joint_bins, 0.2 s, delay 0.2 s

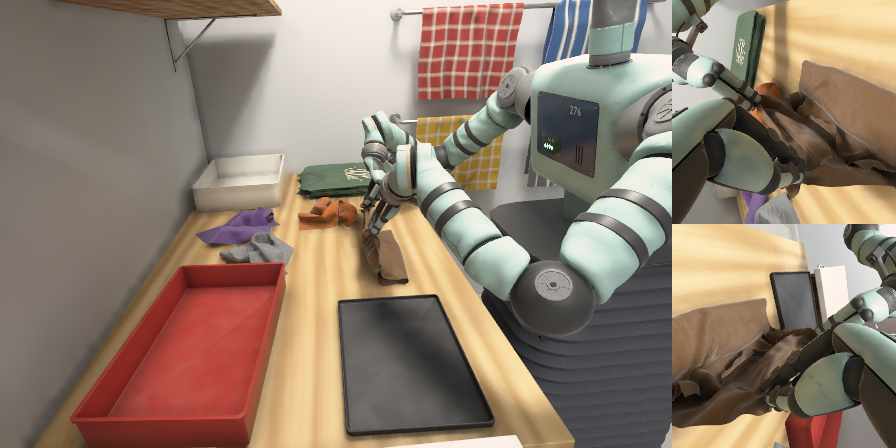R joints 31 39 -10 116 105 -98 -39, 471 -160 889, 44 13 -89, -23 97 3, 0, tips 11 36 104, 19 43 106, 4 35 104. L joints 55 32 -42 112 81 -82 -15, 474 -13 896, 45 -7 -89, 17 99 1, 0, tips 12 -34 105, 18 -39 105, 4 -40 106. Torso joints 211. Base. Camera 585 715 1258, -4 -90 -43, -100 6 -5

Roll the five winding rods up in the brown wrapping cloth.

120 127 131 138 124 131 124 0 128 128 128 128 128 128 128 128 128 123 130 127 141 118 128 131 0 128 128 128 128 128 128 128 128 128 128 128 128 128
